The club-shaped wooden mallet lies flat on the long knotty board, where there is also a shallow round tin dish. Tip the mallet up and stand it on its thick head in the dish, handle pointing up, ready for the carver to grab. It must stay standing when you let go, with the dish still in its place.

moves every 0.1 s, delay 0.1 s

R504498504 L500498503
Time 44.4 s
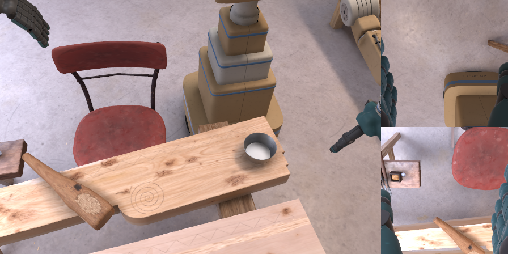C554 R361679477500600500598500519156t500404681i543593684m514593684r486593684l457593684e420611536 L654750420499600500402499482157t500597680i543407683m514407683r486407683l457407683e643668501

R505497502500497500500t500506500i500494500m500494500r500494500l500494500
R507497498499493501500t500511500i500489500m500489500r500489500l500489500
R510497493498488501500t500511500i500489500m500489500r500489500l500489500
R513497490498483501500t500510499i500489500m500489500r500489500l500489500
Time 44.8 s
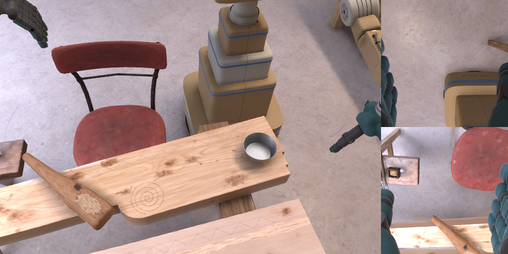C554 R362679475500600499597500526148t500411682i543585684m514585684r486585684l457585684e420611536 L654751420499600500402499482157t500597680i543407683m514407683r486407683l457407683e643668501

R516497485498478501500t500509499i500489500m500489500r500489500l500489500
R517496481498474502500t500509499i500490499m500490499r500490499l500490499
R518496478497472502500t500510499i500490499m500490499r500490499l500490499
R519497478497472502500t500510500i500496500m500496500r500496500l500496500
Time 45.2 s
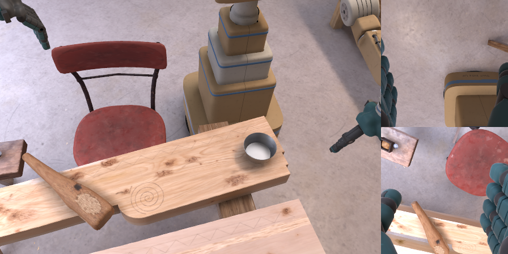C554 R367678466499600496581503558123t500422681i543571684m514571684r486571684l457571684e420612535 L654751420499600500402499482157t500597680i543407683m514407683r486407683l457407683e643668501

R518497479498472503500t500505500i500495500m500495500r500495500l500495500
R518496478498471503500t500504500
R518496478497472503500t500504500
R518497478497472503500t500505500
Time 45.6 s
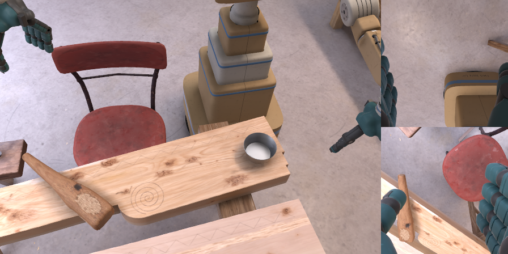C554 R374677454497600493548508587111t500429681i543566683m514566683r486566683l457566683e420617531 L654751420499600500402499482157t500597680i543407683m514407683r486407683l457407683e643668501

R517497478498472504500t500502500
R517497477498472504500t500503500i500498500m500498500r500498500l500498500
R517496477498472505500t500507500i500496500m500496500r500496500l500496500
R517496477498473505500t500501500i500499500m500499500r500499500l500499500
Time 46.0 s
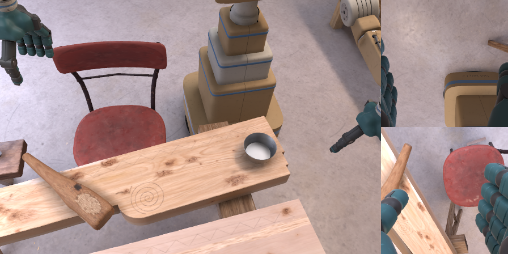C554 R381677443496599488505512599107t500432681i543564683m514564683r486564683l457564683e422623526 L654751420499600500402499482157t500597680i543407683m514407683r486407683l457407683e643668501

R517497477499472505500i500501500m500501500r500501500l500501500
R517497478499472505500
R517497477499472505500
R516496477499473506500
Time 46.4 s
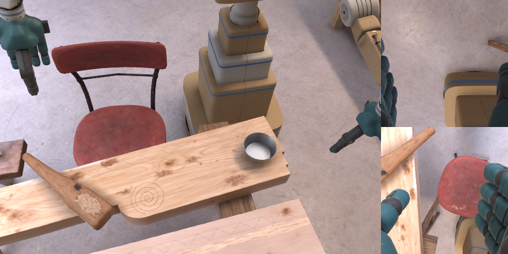C554 R388676432494599485462512592105t500433681i543564683m514564683r486564683l457564683e425628518 L654751420499600500402499482157t500597680i543407683m514407683r486407683l457407683e643668501

R517497477499473506500
R516497477499472506500
R516496477499472507500
R517496477499473507500
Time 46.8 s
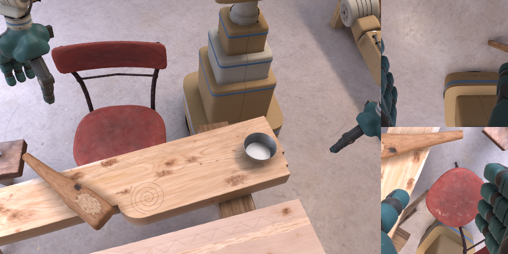C554 R395676420493598481426507566105t500433681i543564683m514564683r486564683l457564683e430632508 L654751420499600500402499482157t500597680i543407683m514407683r486407683l457407683e643668501

R517497478499473507500
R517497477500472508500
R516496477500473508500
R517496477500473508500
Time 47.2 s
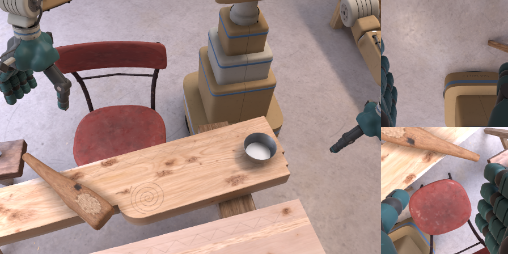C554 R401675409491597478404498529106t500433681i543564683m514564683r486564683l457564683e436634500 L654751420499600500402499482157t500597680i543407683m514407683r486407683l457407683e643668501

R517496477500473509500
R517496477500473509500
R517496477500473509500
R517497477500473509500
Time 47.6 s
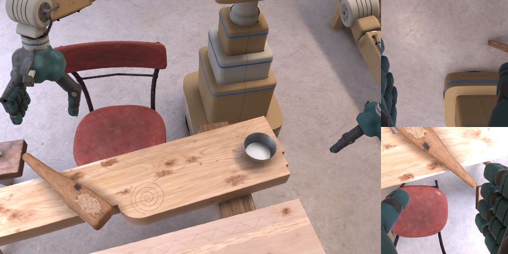C554 R408674397489596474402485487106t500433681i543564683m514564683r486564683l457564683e444634491 L654751420499600500402499482157t500597680i543407683m514407683r486407683l457407683e643669501

R516496477501473510500
R516496478501474510500
R516496480500476509500
R514497485500479508500 L500497504
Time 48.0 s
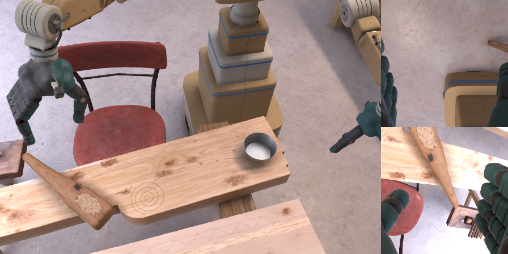C554 R415674386487595471418473449106t500433681i543564683m514564683r486564683l457564683e454630482 L654751420499600500402499482157t500597680i543407683m514407683r486407683l457407683e643669502

R510497490500485507500
R508497494500490505500
R506497498500494503500
hold
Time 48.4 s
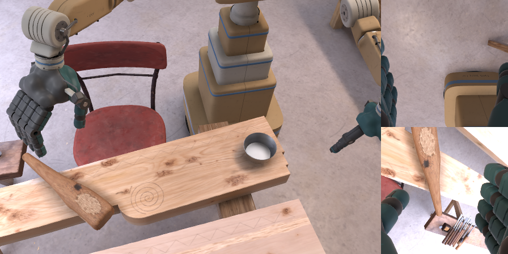C554 R418673380486594469434468432106t500433681i543564683m514564683r486564683l457564683e460626477 L654751420499600500402499482157t500597680i543407683m514407683r486407683l457407683e643669502

hold
hold
R502499507 L500499504
R503504506e504504497 L500503504e498498494
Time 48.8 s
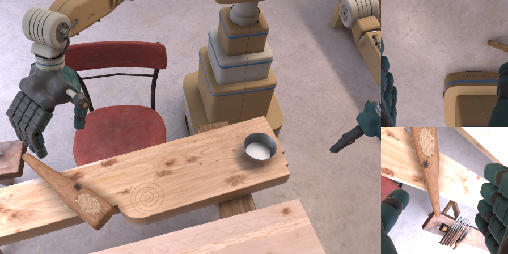C554 R418673379486594468435467432106t500433681i543564683m514564683r486564683l457564683e461624476 L654751420499600500402499482157t500597680i543407683m514407683r486407683l457407683e643669502

R503510506e504511496 L500509504e498507495
R503516506e503517496 L500516504e499513495
R503519505e502521497 L500519503e499515494
R503524505e503523496 L500522504e498515493
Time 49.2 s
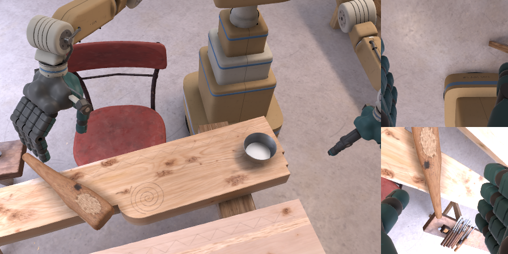C554 R418679379485594469434467432106t500433681i543564683m514564683r486564683l457564683e460631476 L654757420499600500402499482157t500597680i543407683m514407683r486407683l457407683e643675502

R502523505e503522496 L500522503e498513493
R502519505e503520496 L500519503e498514493
R502516505e504517495 L500515503e499516494
R502517505e504517494 L501516504e499516494
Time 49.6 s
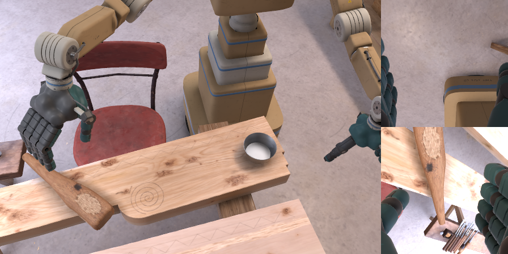C554 R418690379485594468435467432106t500433681i543564683m514564683r486564683l457564683e458643477 L654767420499600500402499482157t500597680i543407683m514407683r486407683l457407683e643685502

R502516504e504517494 L500517503e499515494
R502515504e504517494 L500517503e499515493
R502516504e504517494 L500516503e499516494
R501517504500500500500e504517494 L500516503e499516494
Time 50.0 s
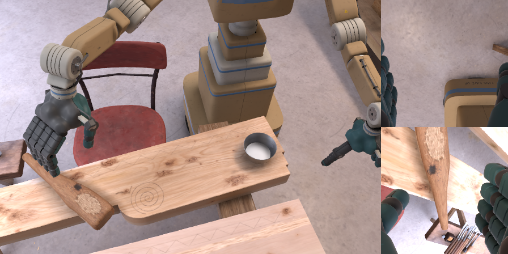C554 R418698379485594468435467432106t500433681i543564683m514564683r486564683l457564683e457653477 L654776420499600500402499482157t500597680i543407683m514407683r486407683l457407683e644695502

R501516504e504517494 L500516502e499516494
R502515503e504518494 L500516502e500517494
R502516503e504519494 L500517502e500518494
R501517503e503520494 L500517502e500518494
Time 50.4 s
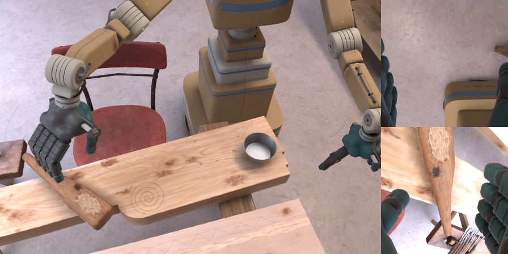C554 R419706380485594469435467432106t500433681i543564683m514564683r486564683l457564683e455663477 L654784421499600500402499482157t500597680i543407683m514407683r486407683l457407683e645706503

R501517503e503520494 L500517502e500518494
R501518503e503520494 L500518502e500518494
R501516503e503519494 L500516502e500518494
R501515503e502519495 L500515502e500518494
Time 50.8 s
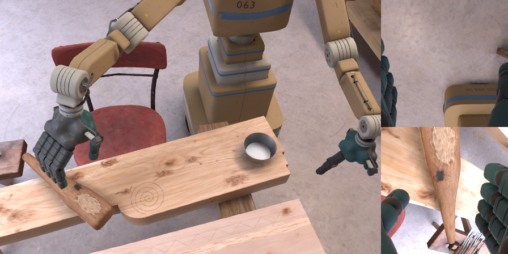C554 R418715380485594469435467432106t500433681i543564683m514564683r486564683l457564683e454673477 L654792421499600500402499482157t500597680i543407683m514407683r486407683l457407683e645717503

R502515503e502520495 L500516501e500519494
R501514503e502520494 L500515501e501520494
R501510503e502518494 L500511501e502521495
R501505503e503511494 L501505501e501513495
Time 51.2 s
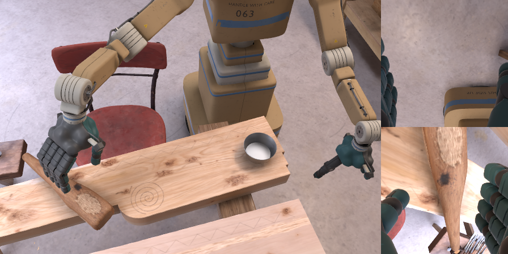C554 R418722380485594469435467432106t500433681i543564683m514564683r486564683l457564683e452683477 L653800421499600500402499482157t500597680i543407683m514407683r486407683l457407683e646728503

R501499503499500500500 L501500501
hold
hold
hold
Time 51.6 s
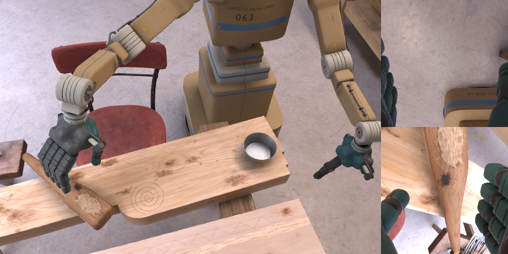C554 R418722380485593468435466432106t500433681i543564683m514564683r486564683l457564683e450686478 L654800420499600500402499482157t500597680i543407683m514407683r486407683l457407683e647733503

hold
R499502498
R496507494500500499500
R495514491
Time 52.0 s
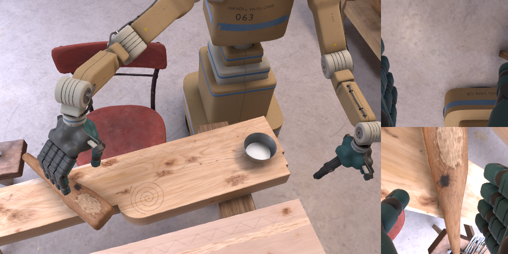C554 R418724379486594468435467432106t500433681i543564683m514564683r486564683l457564683e451686477 L654800420499600500402499482157t500597680i543407683m514407683r486407683l457407683e647733503

R495520491499500499500
R498524494
R499524498499500500500
R500521501
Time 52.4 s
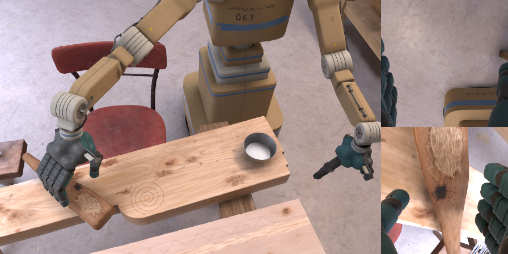C554 R415734374488594468434468432106t500433681i543564683m514564683r486564683l457564683e457683472 L654800420499600500402499482157t500597680i543407683m514407683r486407683l457407683e647733503

R501516503
R502511504
R503507505
R504504506500500500500t500499500
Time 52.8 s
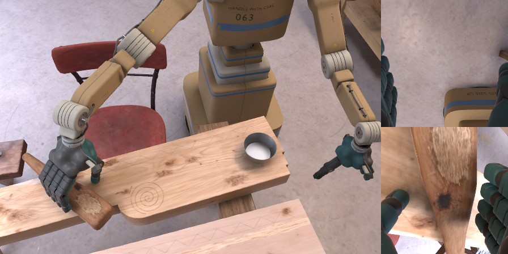C554 R415741373488594467434468432105t500433681i543564683m514564683r486564683l457564683e459684470 L654800420499600500402499482157t500597680i543407683m514407683r486407683l457407683e647733503

R506505507501500499500
R509504508501500499500t500497500
R512504510501500499500t500495499
R513504512502500498500t500494499
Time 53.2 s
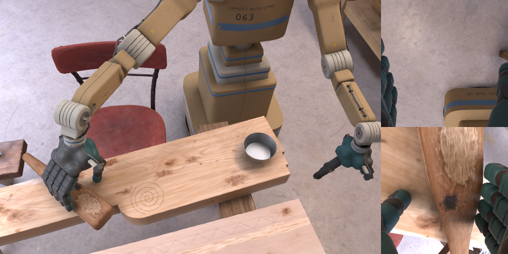C554 R417741375489594469434470431103t500436681i543565683m514565683r486565683l457565683e458685471 L654801420499600500402499482157t500597680i543407683m514407683r486407683l457407683e647733503

R517505514503500497500t500493499
R520504516503500497500m500497500r500497500l500497500
R521503517504500495500t500499501r500496501
R521502518506500494500t500501501m500495501r500495501l500495501
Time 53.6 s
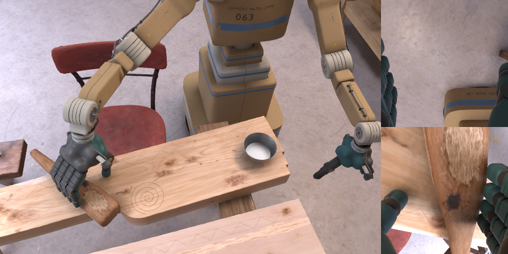C554 R423741379491595471433473431112t500431680i543568683m514568683r486568683l457568683e454692476 L654801420499600500402499482157t500597680i543407683m514407683r486407683l457407683e647733503

R521501518506500494500m500494501r500494501 L500498501
R521501518506500493500l500494501
R521502517507500493500t500501500m500494501r500493501l500494501
R521502517507500493500m500493501l500493501
